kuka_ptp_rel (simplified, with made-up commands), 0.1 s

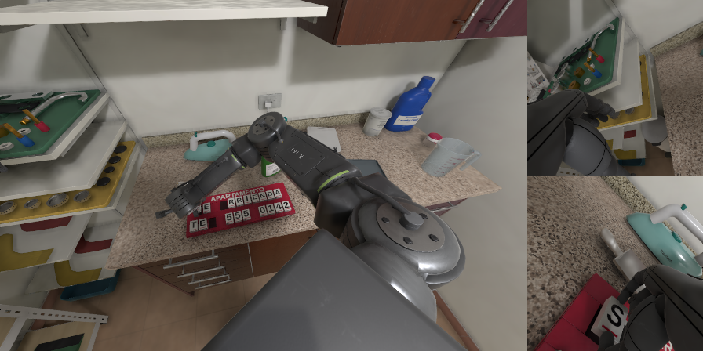R joints 83 22 -117 94 43 -74 118, 546 -95 946, 0 0 -100, 89 -46 0, 23, tips 13 15 91, 14 63 91, 5 38 53, -9 36 47, -18 35 43. L joints 132 43 -115 105 88 -68 62, 547 166 1295, 0 0 -100, -100 0 0, 81, tips 13 10 103, 18 -89 104, 3 -90 105, -11 -90 102, -24 -88 86. Torso joints 856. Base. Head -41 48. Camera 114 -51 1524, 50 -44 -75, -66 -75 0

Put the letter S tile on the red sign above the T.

R: PTP_REL {A1 -0.02, A2 0.14, A3 -0.04, A4 0.11, A5 -0.09, A6 0.03, A7 0.03}
R: GRIP(7.9)
